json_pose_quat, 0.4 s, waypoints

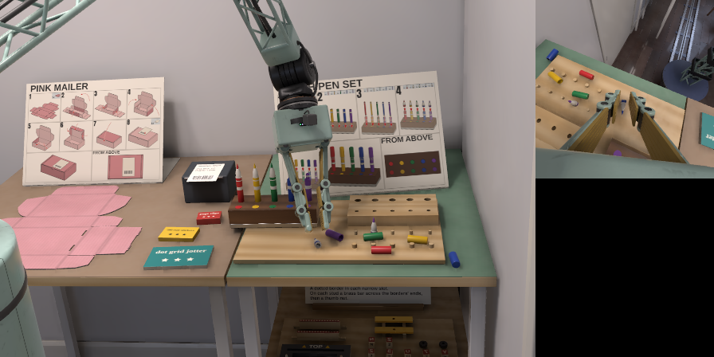R 611 -489 854, -52 -15 -84, -28 96 0, 23. Base. Camera -761 -641 1519, 91 16 -38, 14 -99 -9
{"arm": {"position": [0.611, -0.489, 0.854], "rotation": [0.281, 0.134, -0.950, 0.038], "gripper": 0.023}, "base": [0.000, 0.000, 0.000]}

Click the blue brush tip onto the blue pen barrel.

{"arm": {"position": [0.610, -0.489, 0.822], "rotation": [0.283, 0.131, -0.950, 0.038]}}
